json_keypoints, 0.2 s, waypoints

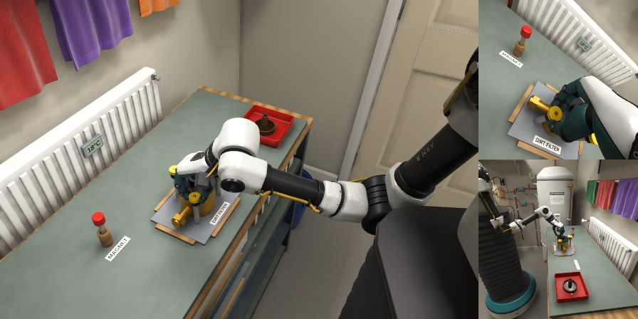R 462 -323 126, 0 1 -100, 90 -43 0, 19, tips 14 30 124, 24 65 125, 6 64 125, -10 41 57, -21 40 52. Base. Camera 336 234 756, 3 -74 -67, -100 -6 2
{"arm": {"points": [462.1, -323.7, 245.8, 444.6, -314.3, 125.8, 480.1, -331.1, 125.8], "thumb": [14.2, 29.8, 123.9], "index": [23.5, 64.6, 125.0], "middle": [5.9, 63.5, 124.8], "ring": [-10.1, 40.7, 57.3], "little": [-21.5, 40.4, 52.2]}, "base": [0.0, 0.0, 0.000]}

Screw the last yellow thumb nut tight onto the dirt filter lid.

{"arm": {"points": [463.6, -321.0, 245.6, 456.6, -311.3, 125.6, 470.5, -331.8, 125.7], "thumb": [17.6, 48.4, 118.1], "index": [21.8, 54.7, 122.1], "middle": [5.8, 54.5, 121.6], "ring": [-10.4, 41.0, 56.9], "little": [-21.4, 41.3, 51.4]}, "base": [0.1, 0.0, 0.000]}
